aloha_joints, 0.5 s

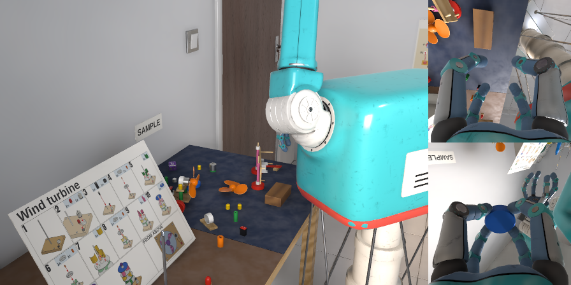R joints 20 31 -15 111 114 -61 -105, 393 -90 217, 1 100 0, -71 0 71, 34, tips 0 -23 121, 24 0 122, 0 24 122, -24 0 121. L joints 163 20 -141 135 -1 21 -53, 265 101 199, 1 0 -100, 0 -100 0, 49, tips 0 31 123, 31 0 124, 0 -31 123, -31 0 123. Torso joints 421. Base. Camera -730 803 689, 85 -38 -37, -41 -91 -1
[2.841, 0.345, -2.454, 2.352, -0.018, 0.365, -0.917, 0.39, 0.000, 0.031, 0.123, 0.031, 0.000, 0.124, 0.000, -0.031, 0.123, -0.031, 0.000, 0.123, 0.343, 0.545, -0.255, 1.941, 1.986, -1.070, -1.836, 0.27, 0.000, -0.023, 0.121, 0.024, 0.000, 0.122, 0.000, 0.024, 0.122, -0.024, 0.000, 0.121, 0.421, 0.000, 0.000, 0.000]

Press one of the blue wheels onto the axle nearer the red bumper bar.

[2.843, 0.346, -2.454, 2.353, -0.019, 0.364, -0.916, 0.39, 0.000, 0.031, 0.123, 0.031, 0.000, 0.124, 0.000, -0.031, 0.123, -0.030, 0.000, 0.123, 0.342, 0.547, -0.254, 1.946, 1.986, -1.070, -1.834, 0.15, 0.000, 0.016, 0.089, -0.025, 0.000, 0.069, 0.000, -0.024, 0.070, 0.024, 0.000, 0.070, 0.421, -0.006, -0.004, 0.094]
